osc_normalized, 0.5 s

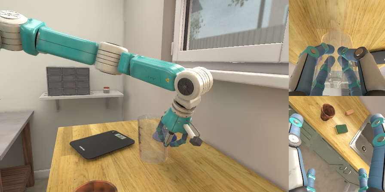R 380 -94 348, 32 72 -61, 88 -47 -11, 126, tips 0 -73 123, 72 0 123, 0 72 123, -72 0 123. L 498 472 110, -37 27 -89, 10 -94 -33, 11, tips 0 11 123, 15 0 124, 0 -13 124, -11 0 123. Camera 691 -4 343, -50 85 -18, 86 51 3

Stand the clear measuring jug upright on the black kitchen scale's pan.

[0.000, 0.000, 0.000, 0.000, 0.000, 0.000, -1.00, 0.000, 0.000, 0.000, 0.000, 0.000, 0.000, 0.000, 0.000, 0.000, 0.000, 0.000, 0.000, -0.522, -0.019, 0.254, -0.018, -0.016, 0.358, 1.00, 0.000, -0.021, -0.018, -0.033, -0.006, -0.025, 0.000, 0.034, -0.029, 0.028, -0.006, -0.026]
